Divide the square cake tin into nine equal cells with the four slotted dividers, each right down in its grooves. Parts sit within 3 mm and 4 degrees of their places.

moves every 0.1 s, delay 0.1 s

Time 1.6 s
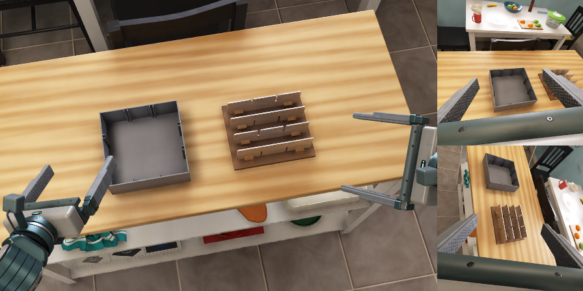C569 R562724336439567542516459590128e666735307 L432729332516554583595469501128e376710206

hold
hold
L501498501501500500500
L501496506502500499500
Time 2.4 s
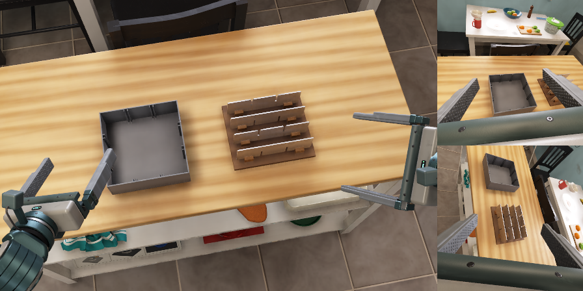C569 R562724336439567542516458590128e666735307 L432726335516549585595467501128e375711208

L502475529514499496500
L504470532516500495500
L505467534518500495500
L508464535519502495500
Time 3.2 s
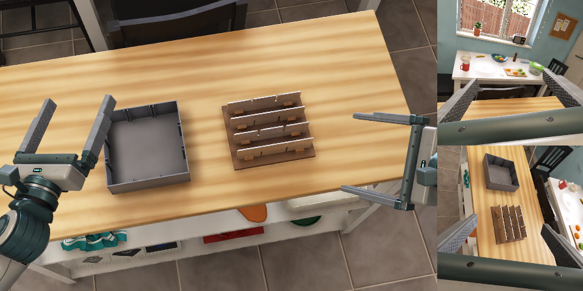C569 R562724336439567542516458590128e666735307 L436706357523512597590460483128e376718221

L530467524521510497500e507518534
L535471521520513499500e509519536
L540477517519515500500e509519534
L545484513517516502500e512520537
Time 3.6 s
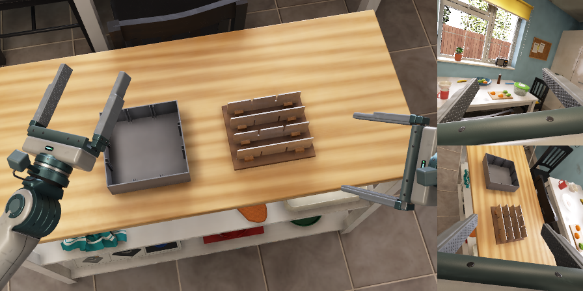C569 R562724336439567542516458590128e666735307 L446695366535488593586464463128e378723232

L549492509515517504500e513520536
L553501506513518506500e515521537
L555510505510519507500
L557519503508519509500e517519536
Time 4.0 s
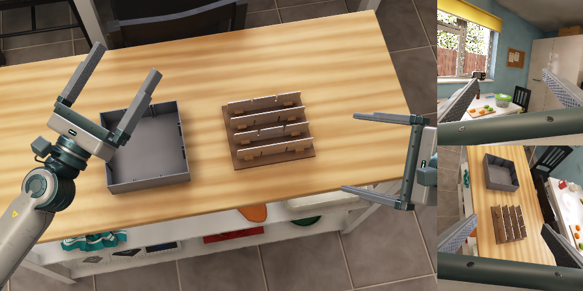C569 R562724335439567542516458590128e666735307 L462693369553475581578476442128e382729243

L556527502505519511500e518518535
L555536501503518513500e518518532
L552543501500517515500e519516532
L549548501498516516500e519514530
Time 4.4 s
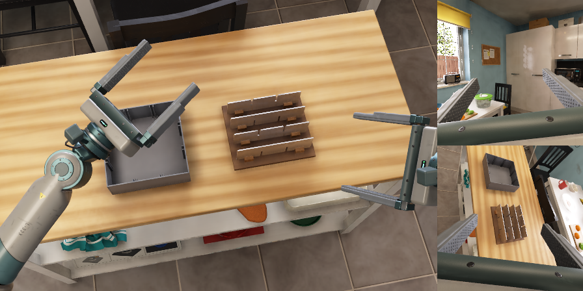C569 R562724336439567542516458590128e666735307 L480702371572479566566489425128e387735254

L544551501496514517500e519512529
L539554502495512517500e519512527
L534555502494510517500e518510525
L529553503494509516500e518510523
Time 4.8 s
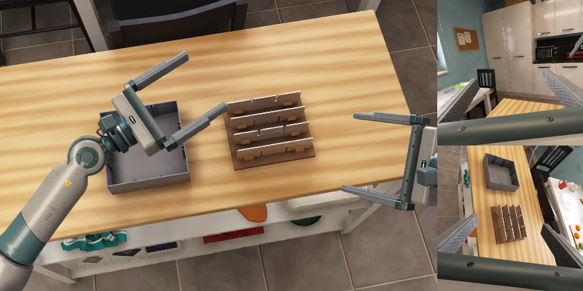C569 R562724336439567542516458590128e666735307 L495720372584495554554497416128e393740263

L524550503494507515500e517509521
L520546502494505514500e516508519
L515543502494504513500e514507516
L511537502495503512500e512505514
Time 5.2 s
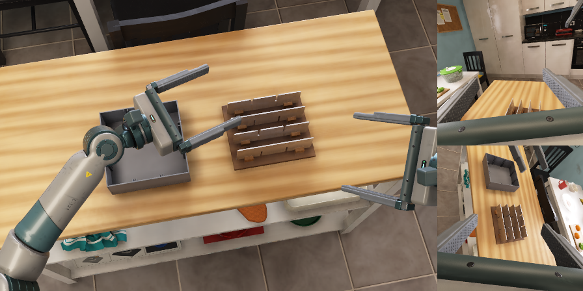C569 R562724336439567542516458590128e666735307 L503737373587513547547499412128e399744270

L508531502496502510500e511504512
L506523502496501508500e509503510
L504516501497501506500
L503510500
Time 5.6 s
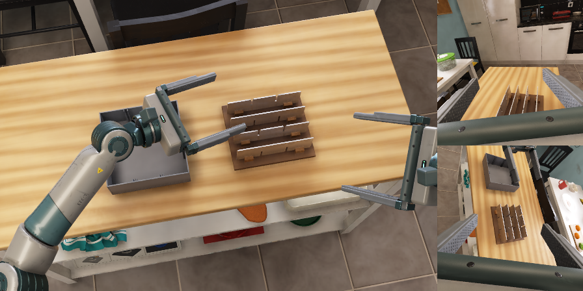C569 R562724336439567542516458590128e666735307 L505747374586525544545500411128e402745273

hold
R500499499
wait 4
L500498498
hold
hold
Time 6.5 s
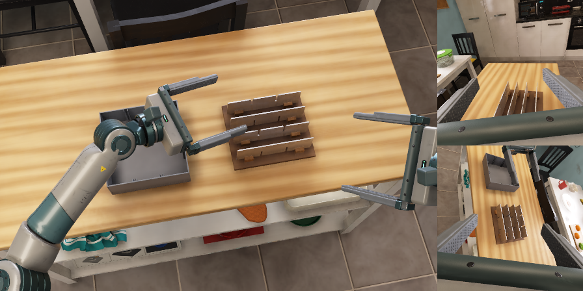C569 R562724336439567542516458590128e666735307 L506749374586527543545500411128e403745274

L500498498
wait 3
R507497496 L508500500499502503478
R515495493 L518501503498504505460
R528491489 L532502506497507510465
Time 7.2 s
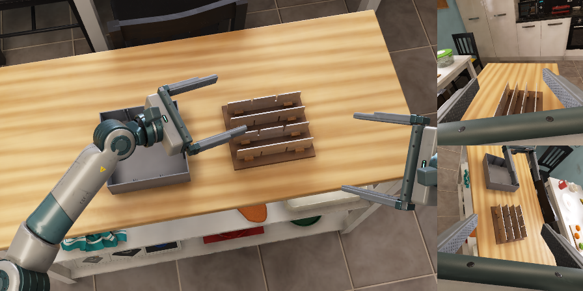C569 R563724335439567542516459590128e666735307 L506749374586528542544500410119e403745275

R539489485 L544503508496509513474
R547486482 L551503510495511516500
R551485481 L555504510495512517478
R548486481 L555504511495512518500
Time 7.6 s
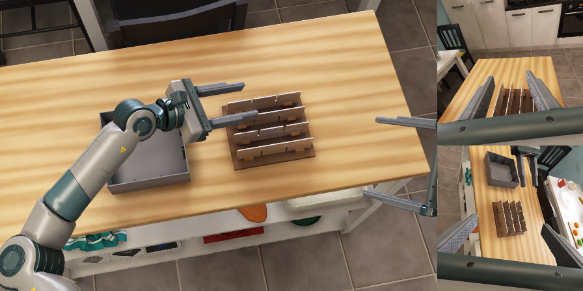C569 R574721331439567542516458589128e677733299 L518750377585540533535501406063e412739287

R543487483 L554503511495512517483
R532490486 L551502511495510515500
R523492490 L546502510496508512500
R512495493 L536501508498505508500
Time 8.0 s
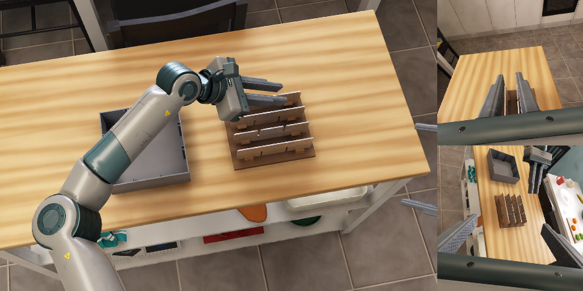C569 R589717326439567542516458590128e689730284 L537751381580558518521501402024e431729303

L525501505
R500498498 L514499502
hold
hold
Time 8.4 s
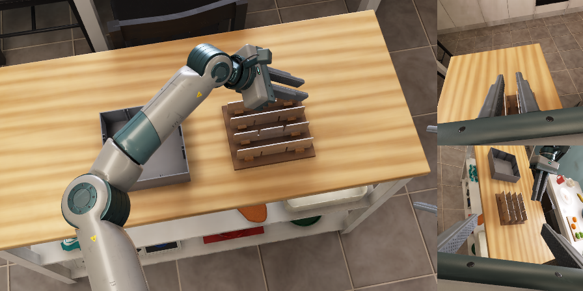C569 R592716325439567542516459590128e692729281 L547752383576564513517500401024e442725309

L500499499
hold
hold
hold
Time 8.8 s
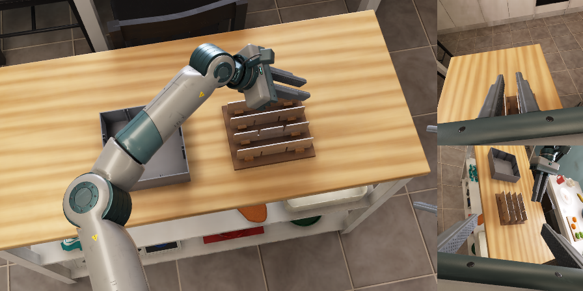C569 R592716325439567542516459590128e692729281 L548752383576564513517500401024e443725310

hold
R498498497 L497499499
hold
hold
hold
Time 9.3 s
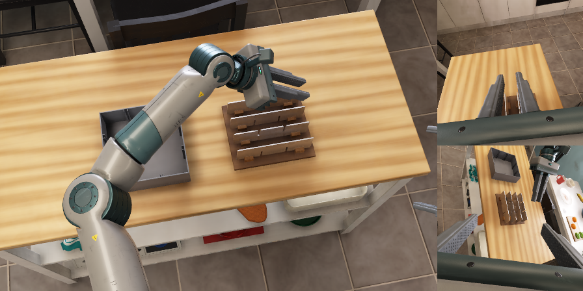C569 R592716325439567542516458590128e692729281 L547752384576563513517500401024e443725310

hold
R499501499 L499500498
R499506499e498509502 L499506498e501506501
R499513499e498517503 L499514498e501514501
R499522498e498525503 L499522499e502524501
R499529499e499531501 L499529499e502530501
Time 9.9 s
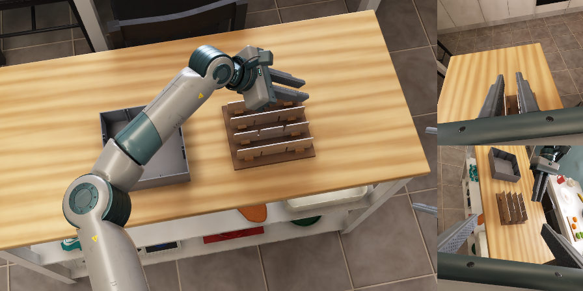C569 R592718325439567542516458590128e692731281 L547754383576564513517500401024e443727310

R499535499e501535497 L499534499e502535500
R499533499e500533498 L499533498e502533500
R499529498e500530499 L499529498e502530500
R498526498e499528501 L499525499e502527501
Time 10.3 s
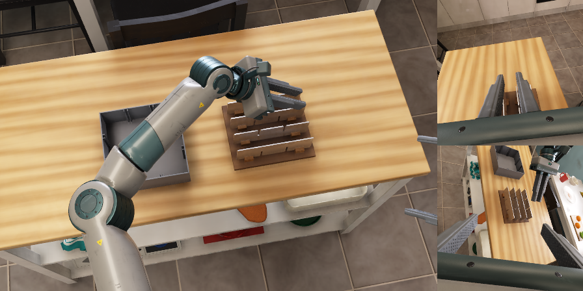C569 R592729325439567542516459590128e692741280 L547765384576564513517500401024e442737309

R499526498e499528502 L499526499e503528501
R499528499e499530502 L499527499e503530501
R499528499e499531502 L500529499e502531501
R499526499e498530504 L500526499e502529501
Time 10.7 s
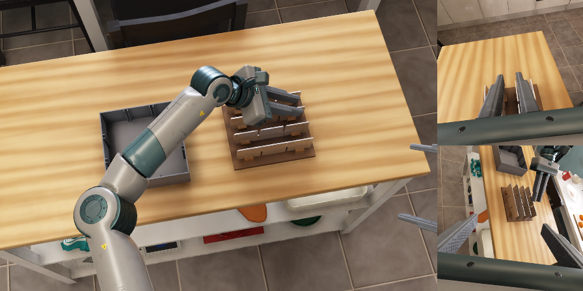C569 R592738325439567542516458590128e692750280 L547774384576563513517500401024e443746309

R499519499e497525506 L500520498e502524501
R499511498e497516505 Le502515501
hold
R499500498
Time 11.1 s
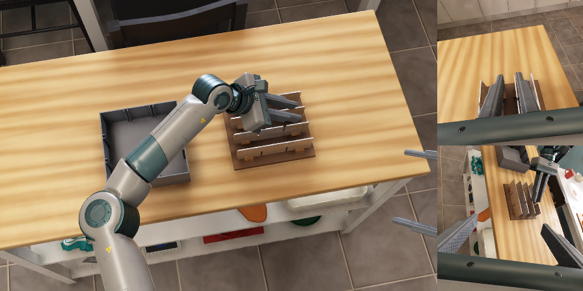C569 R592745325439567542516459590128e692758281 L547782384576563513517500401024e443754310

hold
L499500499
hold
hold
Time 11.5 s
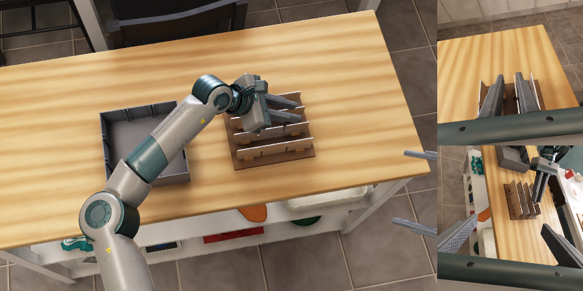C569 R592745324439567542516458590128e691759281 L547782383576563513517500401024e443754310

L496505496
L492512492
L486522489
L482528488500499499500
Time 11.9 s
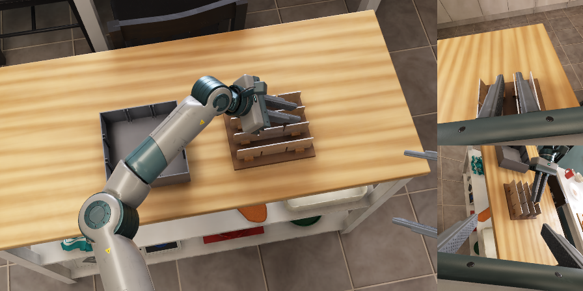C569 R592746325439567542516459590128e691759281 L547784383576564513517500401024e441755309

L480531490
L481531492
L484526495
L487520496
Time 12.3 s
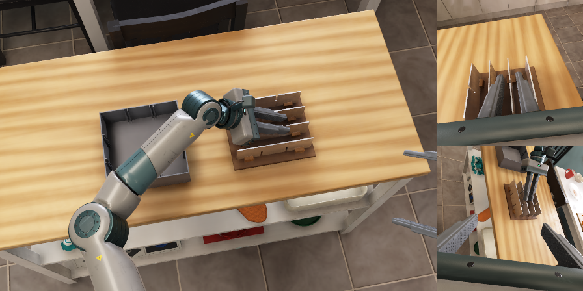C569 R592746325439567542516459590128e691759281 L541793380576563514518500402024e435762305

hold
L495505498
hold
hold
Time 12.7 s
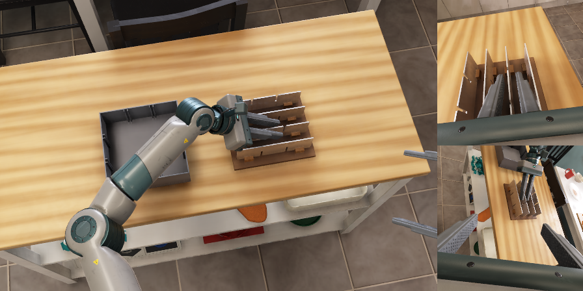C569 R592746325439567542516459590128e692759281 L538799379576563514518500402024e433765303

hold
L499499499500500500476
hold
hold
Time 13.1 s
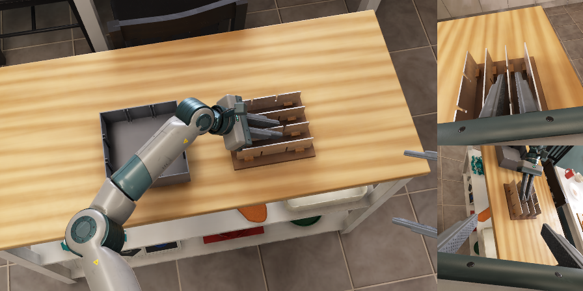C569 R592746325439567542516459590128e692759281 L537799379576563514518500402006e433765303

hold
hold
hold
hold
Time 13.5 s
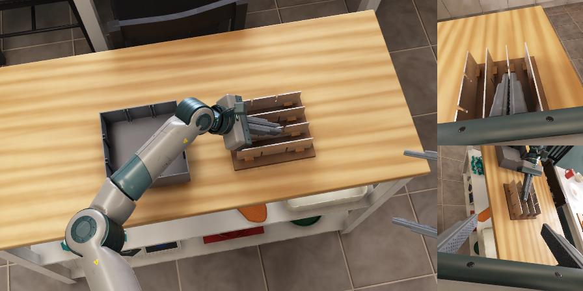C569 R592746325439567542516459590128e692759281 L537799379576563514518500402002e433765303

L500490498500500500500
L500479498
L500462498
L498450498
L491442497
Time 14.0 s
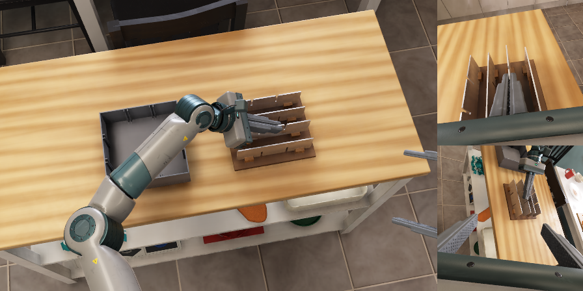C569 R592746325439567542516459590128e692759281 L538794379576563514518500402002e433762304

L480444495
L464457491
L449473488
L439487486
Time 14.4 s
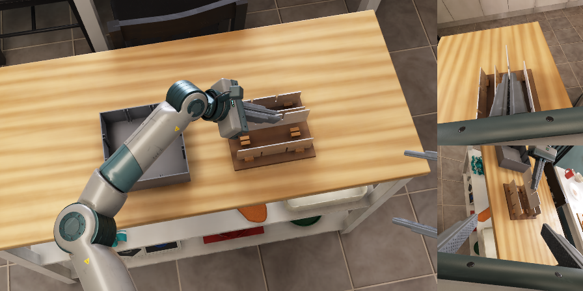C569 R592746325439567542516459590128e692759281 L533776378576563514518500402002e429753303

L435494485
L434498485
L434499484e466499473
L434499484
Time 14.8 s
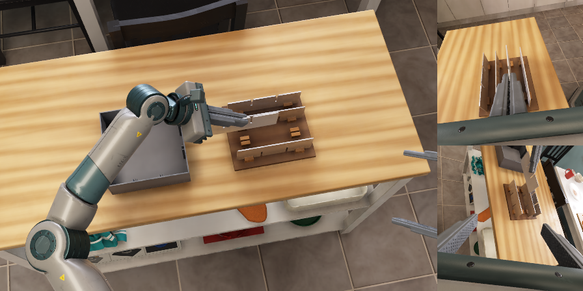C569 R592746325439567542516459590128e692759281 L512773374576563514518500402002e416753295

L434499484
L434500485
L434500485
L435502485
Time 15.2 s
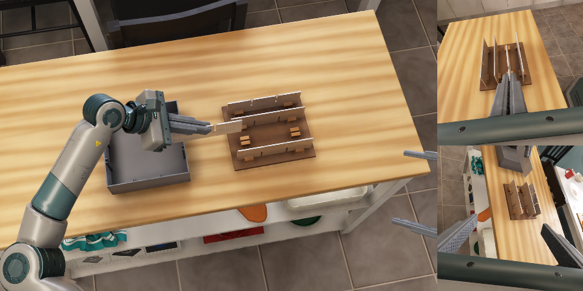C569 R592746324439567542516459590128e692759281 L490773369576563514518500402002e405753284

L436504485
L440508486
L447510487
L459511490
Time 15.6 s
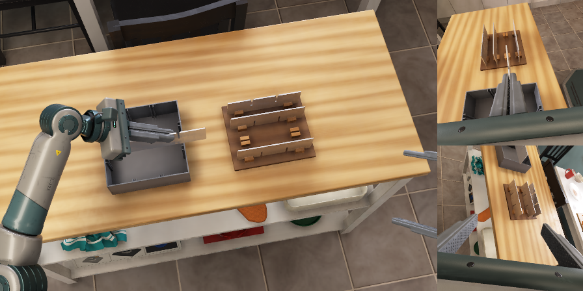C569 R592746324439567542516459590128e692759281 L469775364577563514518500402002e397754275

L472509493
L485506496500501501500
hold
L498500499
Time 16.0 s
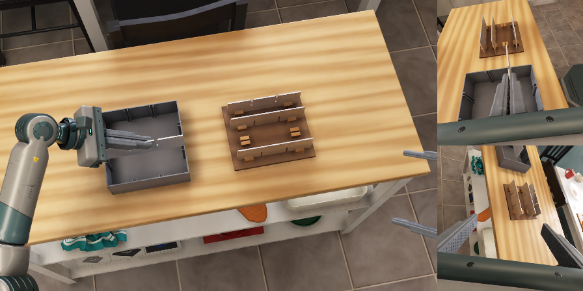C569 R591746324439567542516458590128e692759281 L457778362577563514517500402002e394755270

hold
hold
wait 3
L502499499
hold
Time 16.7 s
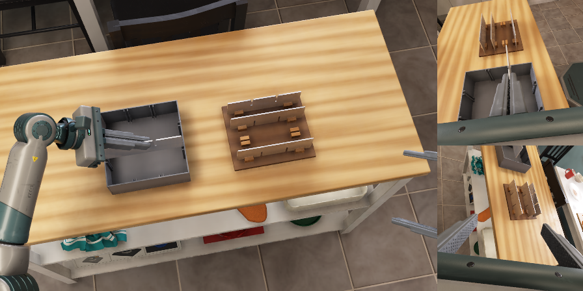C569 R592746325439567542516458590128e692759281 L457778362576563513517500401002e395755271

hold
hold
hold
L499504500
L498509501
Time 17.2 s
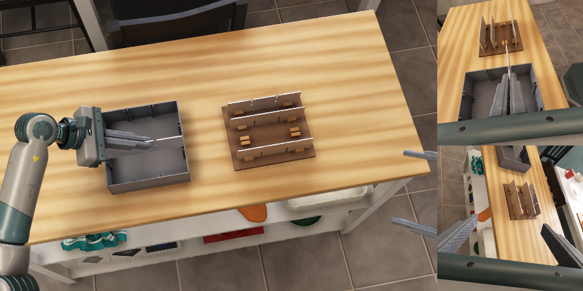C569 R592746325439567542516458590128e692759281 L457779362576563513517500401002e395755271

L498512501
L499512501
L500511500
L500512499
